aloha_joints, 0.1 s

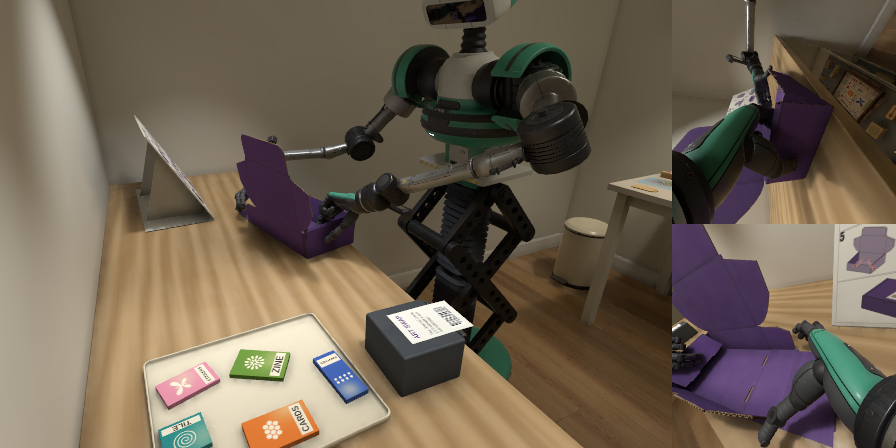R joints 28 28 0 63 91 -76 -15, 535 -249 46, -21 83 -52, 97 25 0, 96, tips 15 -36 106, 21 129 108, 4 126 109, -12 131 105, -31 125 83. L joints 81 51 -111 111 22 -8 3, 472 37 50, 63 -18 -76, 9 98 -16, 42, tips 15 -19 125, 23 -82 126, 6 -72 125, -10 -41 65, -21 -39 58. Torso joints 294. Base. Camera 858 893 475, -40 -83 -39, -90 43 1
[1.417, 0.898, -1.930, 1.944, 0.392, -0.146, 0.055, 0.44, 0.015, -0.019, 0.125, 0.023, -0.082, 0.126, 0.006, -0.072, 0.125, -0.010, -0.041, 0.065, -0.021, -0.039, 0.058, 0.481, 0.494, -0.004, 1.091, 1.584, -1.331, -0.265, 1.00, 0.015, -0.036, 0.106, 0.021, 0.129, 0.108, 0.004, 0.126, 0.109, -0.012, 0.131, 0.105, -0.031, 0.125, 0.083, 0.294, 0.000, 0.000, 0.000]

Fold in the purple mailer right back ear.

[1.418, 0.897, -1.933, 1.942, 0.393, -0.145, 0.055, 0.41, 0.015, -0.022, 0.125, 0.024, -0.080, 0.126, 0.006, -0.072, 0.125, -0.010, -0.041, 0.065, -0.021, -0.039, 0.057, 0.614, 0.473, -0.054, 0.915, 1.572, -1.387, -0.350, 1.00, 0.015, -0.035, 0.107, 0.021, 0.129, 0.108, 0.004, 0.130, 0.108, -0.013, 0.131, 0.105, -0.031, 0.125, 0.084, 0.294, 0.000, 0.000, 0.000]
